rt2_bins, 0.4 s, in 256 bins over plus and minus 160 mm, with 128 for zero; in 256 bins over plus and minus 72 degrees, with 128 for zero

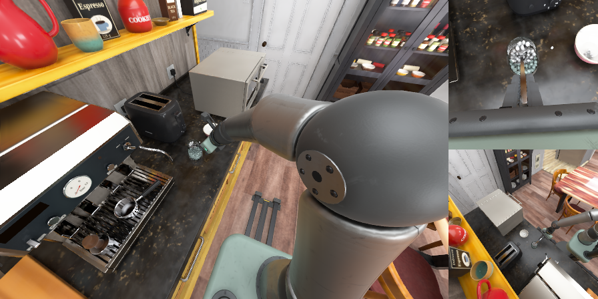R 368 420 1033, 13 61 -78, 98 -22 0, 9. Base. Camera 4 178 1521, 60 24 -76, 37 -93 0

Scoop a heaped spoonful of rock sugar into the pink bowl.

0 127 120 127 141 125 127 255 128 128 128
